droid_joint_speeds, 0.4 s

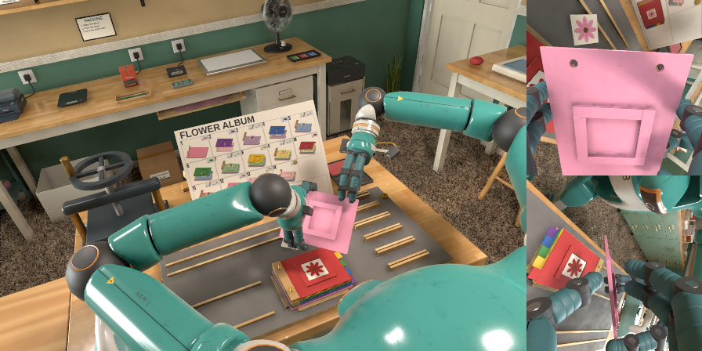R joints 92 61 -67 89 -31 89 96, 391 -89 1100, -57 59 -58, -40 42 82, 20, tips 0 -20 145, 12 18 147, -12 17 147. L joints 90 56 -57 132 -112 72 53, 416 3 1060, 44 -47 -77, 54 -54 64, 116, tips 0 67 146, 12 -66 147, -12 -66 147. Torso joints 470. Base. Camera -157 262 1638, 78 -23 -59, -35 -93 -10

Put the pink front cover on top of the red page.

[0.02, 0.00, 0.01, -0.11, 0.01, 0.10, -0.03, 0.83, 0.000, 0.000, 0.000, 0.000, 0.000, 0.000, 0.000, 0.000, 0.000, 0.00, 0.00, 0.00, -0.01, 0.02, -0.01, -0.01, 0.20, 0.000, 0.000, 0.000, 0.000, 0.000, 0.000, 0.000, 0.000, 0.000, 0.000, 0.000, 0.000, 0.000]
